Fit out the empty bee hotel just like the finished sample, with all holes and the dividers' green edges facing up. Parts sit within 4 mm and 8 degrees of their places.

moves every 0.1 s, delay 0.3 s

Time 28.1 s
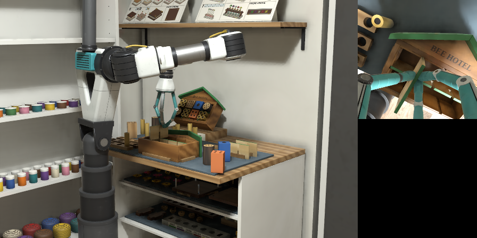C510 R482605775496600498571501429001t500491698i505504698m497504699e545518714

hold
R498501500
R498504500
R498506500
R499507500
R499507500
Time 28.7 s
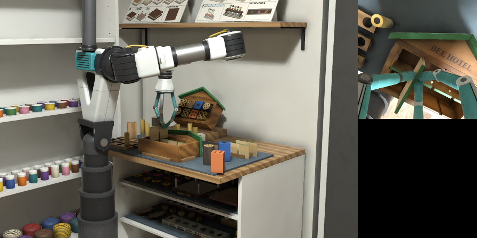C510 R482605775497600498571501430001t500491698i505504698m497504699e545518714

R499507500
R499507500501500499500
R498507500
R498507500
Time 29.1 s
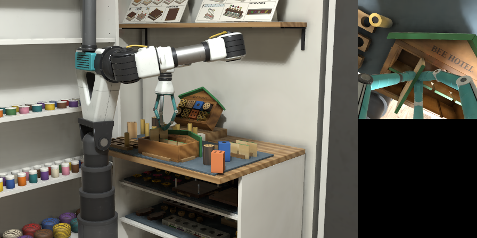C510 R482608775497600498571501430001t500491698i505504698m497504699e545519714

R498507500
R499507500
R499506500
hold
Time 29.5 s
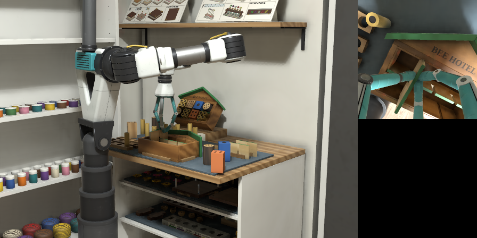C510 R482610775497600499571501430001t500491698i505504698m497504699e545521715

hold
hold
R498500500
R498505500
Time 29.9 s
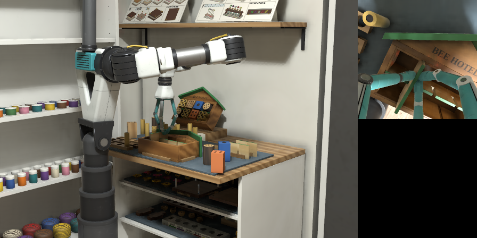C510 R482612775497600499571501430001t500491698i505504698m497504699e545522715

R498510500e501505499
R498514500e501507500
R499514500t500518493i479487490m521486489e501507499
R499511500t500506498i493496497m507495497e500505500
R499506501t500499500i501500500m499500500
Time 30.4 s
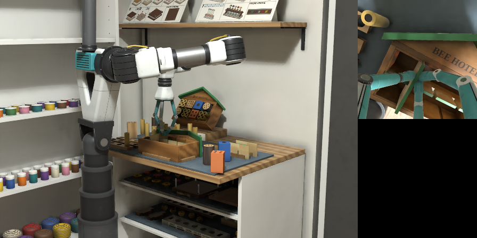C510 R482614775497600499571501430001t500491698i505504698m497504699e546523716

Rt500499500i501500500m499501500
Rt500499500i501501500m499501500
Rt500498500i502501500m498501500
Rt500495500i506503500m494502500
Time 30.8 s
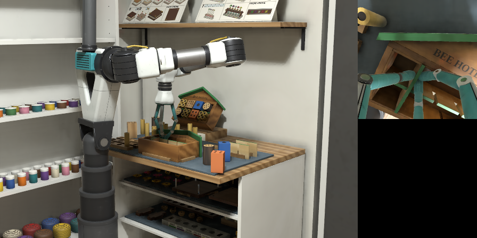C510 R482618775497600499571501430004t500489699i506505699m496505699e546524716

Rt500494500i506502500m490503500
Rt500497500m493502500
Ri503501500
Ri504501501
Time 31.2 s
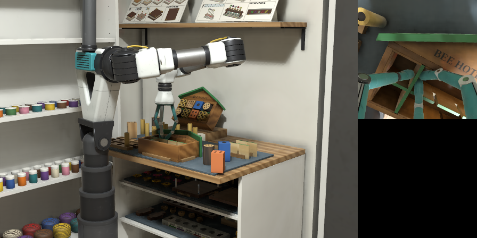C510 R482618775497600499571501430013t500485699i510507699m492507699e546524716

Rm497500501
R499498499i505501502m496500501
R500496498i505501502
R500490498i505501502
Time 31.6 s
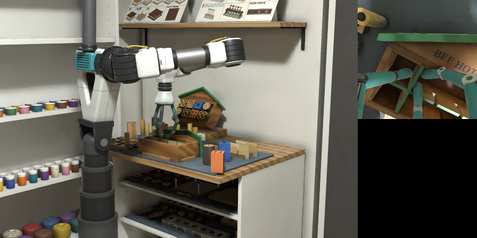C510 R482618775497600499571501430017t500483699i512508698m488508699e546524716

R501484499500501500500i505501501m495501501
R504474498500506500500
R511468496500513500500t500497500i504502500m496503500
R523470491500519500500t500494501i503503500m496503500
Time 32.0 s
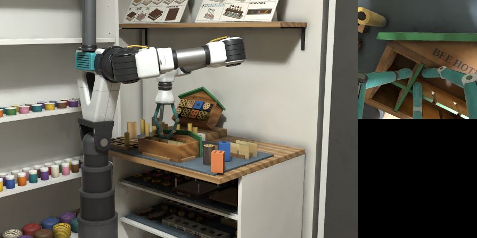C510 R482616774497600499571501429021t500483699i515508700m485508700e546523715

R534477487499523500500m498502500
R543486484499525499500i501501499m499501500
R548493483499526499500
R549497482500526499500e499501449
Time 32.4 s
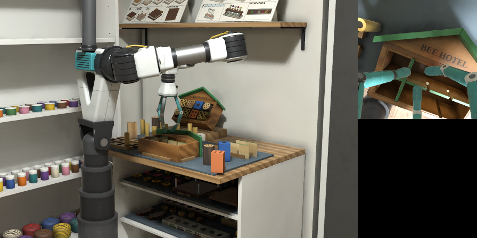C510 R488607772497600500558501419032t500478700i520511700m481511700e547519706

R550499482500526499500
R549499482500525499500
R550499482499525499500
R550499482499525499500
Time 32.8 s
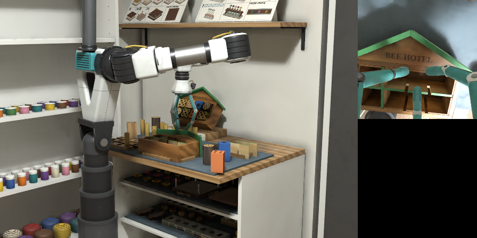C510 R504605767498600500533501406032t500477700i520511699m481511700e547519690

R550499482499526499500
R549499482500526499500
R550499482500526499500
R550499482500525499500e492502471
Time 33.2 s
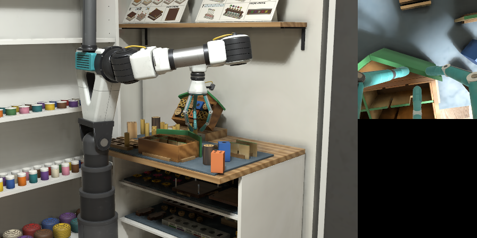C510 R521605762498600500506500400032t500477700i520511699m481511700e546521677

R550499482499525498500
R550498482499525498500
R549498482499526499500
R549500482500526499500
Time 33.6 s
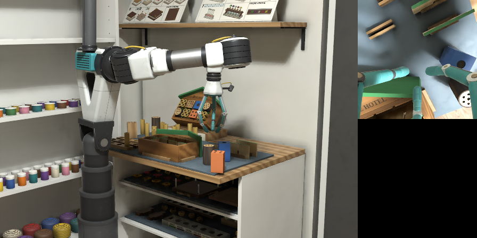C510 R537606756498600501478500402032t500477700i520511699m481511700e544522668

R549504482500525499500
R545511484500524498500
R539516486499522499500
R526518490499518499500
